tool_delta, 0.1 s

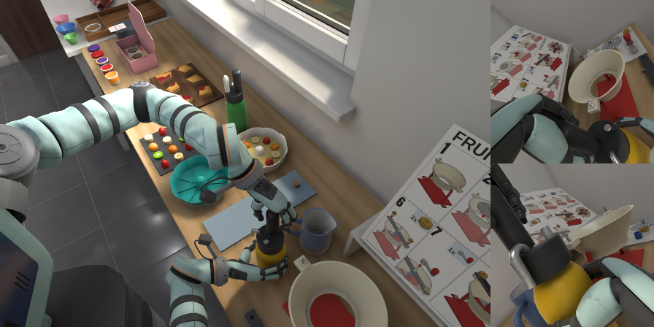R 10 699 325, 65 25 72, 74 0 -67, 60, tips 13 4 104, 17 76 105, 4 77 105. L 13 575 333, -1 100 0, -92 -1 40, 36, tips 13 -15 105, 17 -64 106, 3 -63 105. Base. Camera 1594, -6 76 65, 100 7 0

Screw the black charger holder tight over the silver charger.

R500500500500500500486t503541490i499471496m500484498 L500498500500501446501t500501500i500500500m500500500 B500500500
